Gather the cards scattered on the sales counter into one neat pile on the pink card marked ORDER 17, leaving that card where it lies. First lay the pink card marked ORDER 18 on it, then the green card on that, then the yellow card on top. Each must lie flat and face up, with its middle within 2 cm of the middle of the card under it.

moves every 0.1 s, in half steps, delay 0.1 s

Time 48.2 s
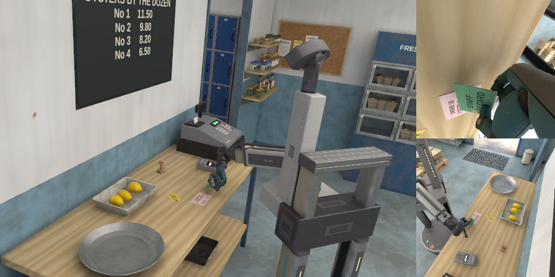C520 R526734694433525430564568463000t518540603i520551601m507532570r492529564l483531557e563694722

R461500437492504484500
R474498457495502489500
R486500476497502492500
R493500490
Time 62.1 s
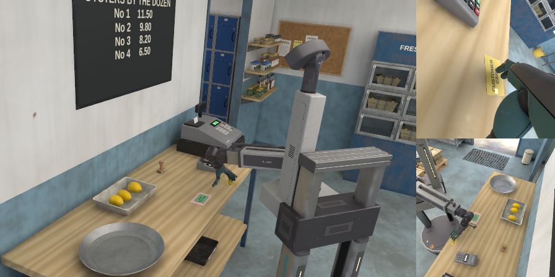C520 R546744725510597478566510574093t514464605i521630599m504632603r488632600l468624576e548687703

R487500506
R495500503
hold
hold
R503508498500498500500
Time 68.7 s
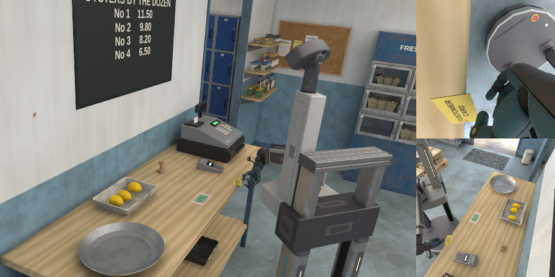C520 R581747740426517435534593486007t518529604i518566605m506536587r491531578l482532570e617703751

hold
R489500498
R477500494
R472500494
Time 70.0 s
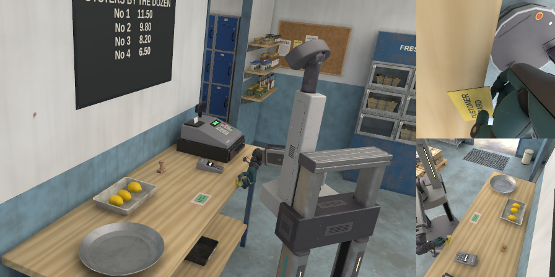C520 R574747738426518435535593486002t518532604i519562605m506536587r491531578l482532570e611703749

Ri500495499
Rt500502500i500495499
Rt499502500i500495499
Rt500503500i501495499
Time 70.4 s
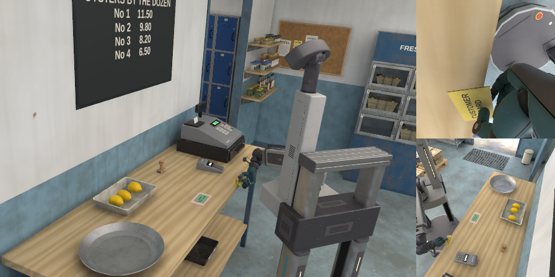C520 R574747738426518435535593486000t518536604i519556603m506536587r491531578l482532570e611703749

Rt500504500
Rt500504500
Rt500504500
Rt500501498i500497498m500500499
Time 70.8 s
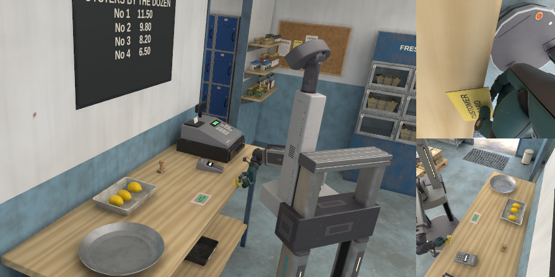C520 R574747738426518435535593486000t517539605i520553603m506536587r491531578l482532570e611703749

Rt501503496i501494496m500499497r501499496l501500498
Rt501505495i501492495m500498496l502499496
Rt501506496i501494496m500498496r500499496
R501498502t501508496i500494496m500498496r500499496l502499496
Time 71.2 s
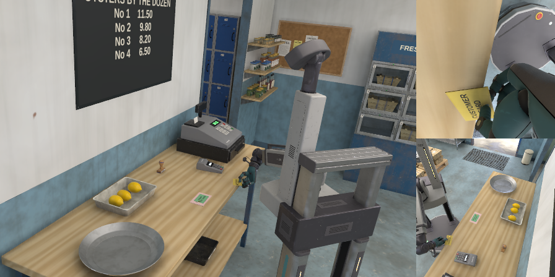C520 R574747738426518435535593486000t517539604i522551602m506535583r492531575l483531567e611703749

R500490500i499494496m500498496r500499496l501499496
R497478499m500499496r500499496l501499496
R487462494498502497500t502507496m500499496r500499496l501499496
R472450487496504493500i501495497m500499496r500499496l501500497
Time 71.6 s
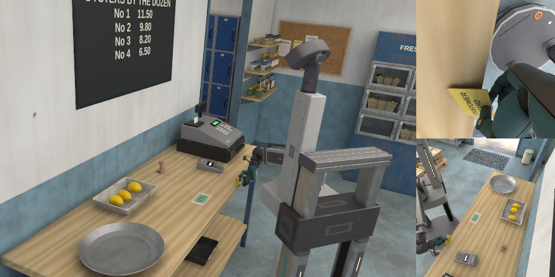C520 R573744737426518435535592486000t517540604i520550602m506533578r492529571l484530562e611701749

R445454474495506489500m500499496r500499496
R420464462493508486500m500499496r500499496l500501499
R410476451491510482500
R410484444491510482500m500500497r500500496l500501499
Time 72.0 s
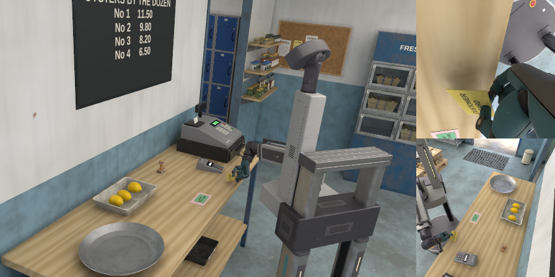C520 R559735730425523438544588480000t517540603i521550602m507531573r492528568l484530559e601692744

R414492439491510482500
R418496434491512482500
R422500429491512482500m500501498r500500497
R426504424492510484500
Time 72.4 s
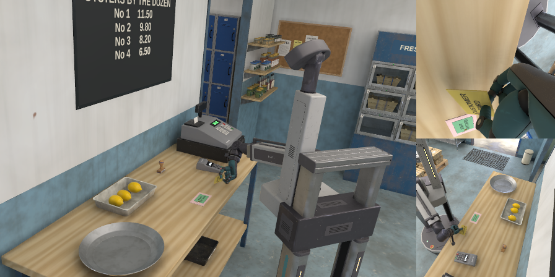C520 R541733716424531442554579471000t517540603i521550602m507532571r492528565l483531557e583689733

R431506421493510483500
R435506416492510481500
R440504413492510484500
R447502413492510484500
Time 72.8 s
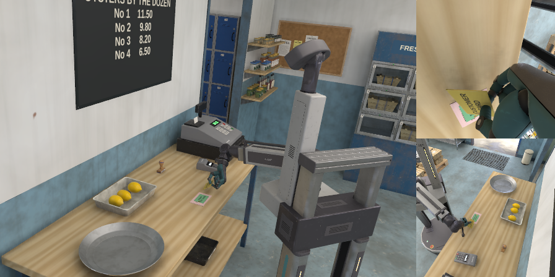C520 R524735695425539447563568462000t517540603i521550602m507532570r492528565l483531557e565689716

R460500421493510486500
R469498434494508487500
R480498456494504492500
R488500474497502495500
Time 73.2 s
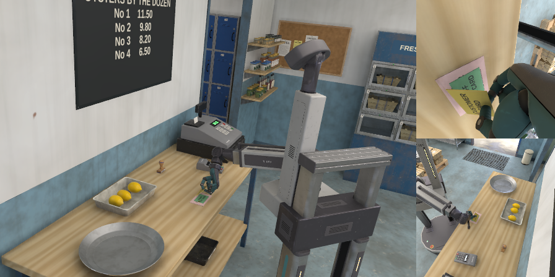C520 R517735681426544449566561456000t517540603i521550602m507532570r492528565l483531557e558688706

R496500491
hold
R501500502498500501500
R501500502
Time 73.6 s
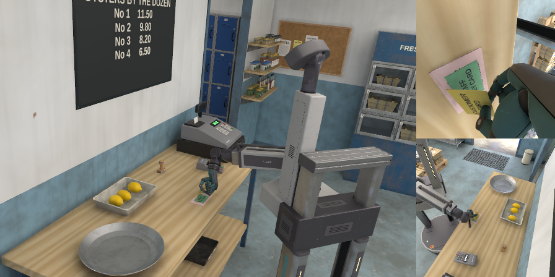C520 R516735679426545449567559455000t517540603i521550602m507532570r492528565l483531557e556688703

hold
R503504505502498499500
R503510505503498498500
R503512505505498497500
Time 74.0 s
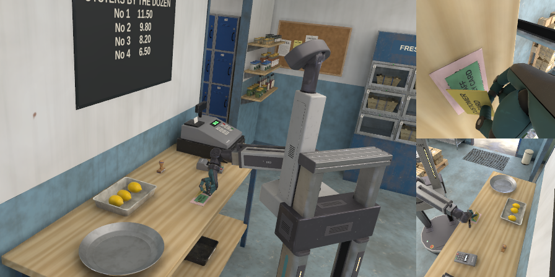C520 R516736679427546449568559456000t517540603i521550602m507532570r492528565l483531557e556689703

R504512507505498497500
R504510507505498497500
R502506503t502505497i500497498l501500500
Rt501502499i500499499r500500499l501500500
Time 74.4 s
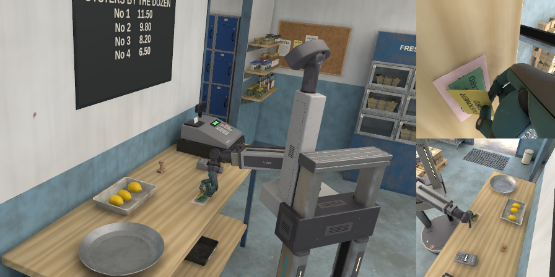C520 R517738680429549450570559459000t517540603i520550602m507532570r492528564l483531557e555690703

Rt500499500i500501500r500500501l500500501
Rr500500501l500500501
Rr500500499
Rt500499500i500501501r500500499
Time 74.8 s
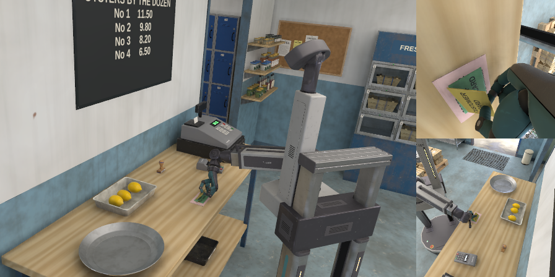C520 R517739680429549450570559459000t517538604i520552602m507532570r492528565l483531557e555690703

Rt500496501i500503501
Rt499492500i499509502m500501505r500500503l500500503
Rt500492500i498511502m500502509r499500505l500500505
Rt500496499i498507501m500502509r499502508l499501509
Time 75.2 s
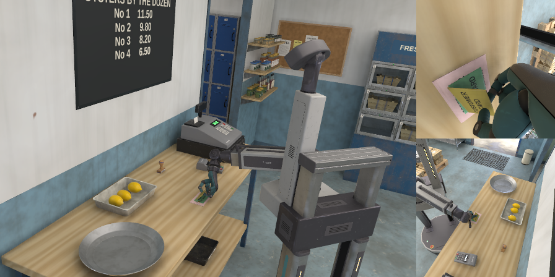C520 R517739680429549450570559459000t517532604i520558604m507533572r493528567l483531559e555690703

Rt501500500m500503509r499502506l499501506
Rt501502500m500501504r500501503
Rt500503500m500501503r500501503l500501502
Rt500502500m500501503r500501503l500501502
Rr500501503l500501505
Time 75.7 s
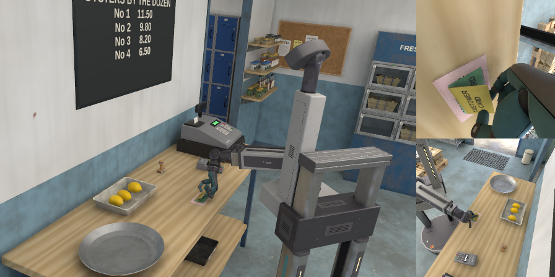C520 R517739680429549450570559459002t517532604i518563604m507535582r492530575l482532566e555690703

R502498503m500501503
R508498502
R513496498
R519492497m499500501
R522488497
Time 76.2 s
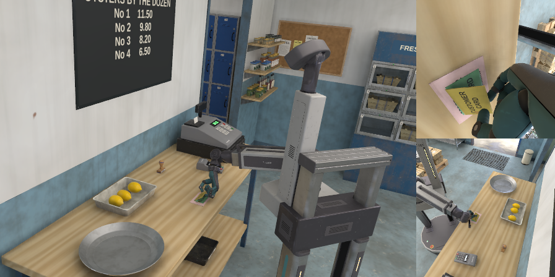C520 R518738680429549450570559459002t518533604i518563604m507536586r492531578l482533570e557689702

R518478505m500500501
R511466517t500498500i500502500
R510448527t500494500i499505501
R514432532t500491501i499508501
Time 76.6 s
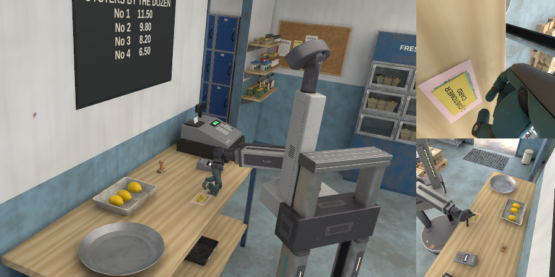C520 R522733680429549450570559459002t518533604i518563604m506536587r492531578l482533570e560685703

R518428534t499490503i498510501
R516428535t499490502i499511500
R513428534t498489503i498511503
R514432532t498489507i498510508
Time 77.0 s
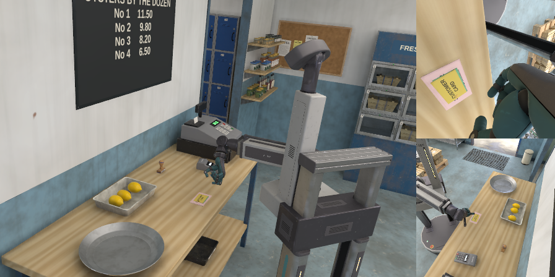C520 R525718687429550450570559459019t517521606i517574606m507536587r492531578l482533570e563673708

R511450524t499489512i499510513
R507468517t499490512i500510512
Rt501491508i501510507
R501496504t501490504i501510501
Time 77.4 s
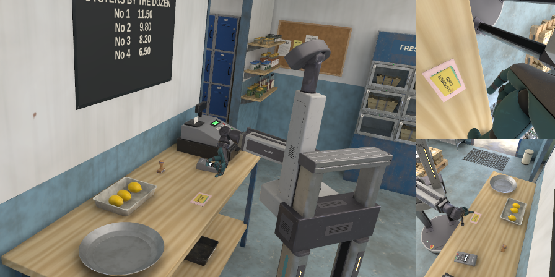C520 R527707692429550450570559459041t515507618i515589619m507536587r492531578l482533570e565664712

Rt500489501i500509498
Rt500489500i500508497
hold
Rt499496500
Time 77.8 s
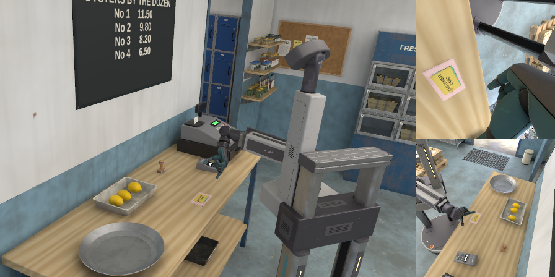C520 R527707692429549450570559459059t516494622i515601619m507536587r492531578l482533570e565664712

hold
hold
hold
hold
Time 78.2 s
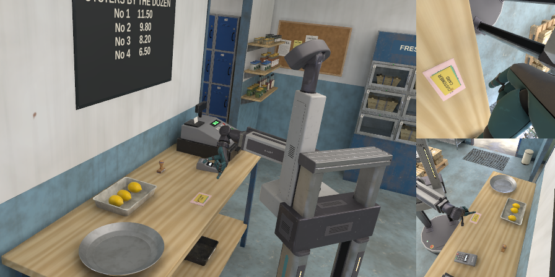C520 R527707692429549450570559459065t515490622i515603619m507536587r492531578l482533570e565664712

hold
hold
hold
hold
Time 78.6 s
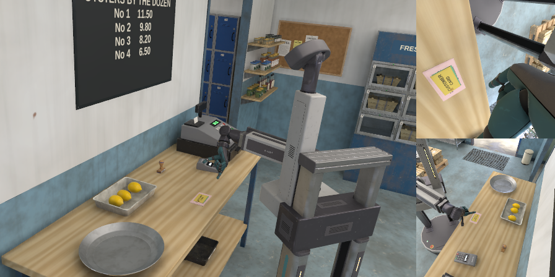C520 R527707692429549450570559459065t515490622i515603619m507536587r492531578l482533570e565664712

done
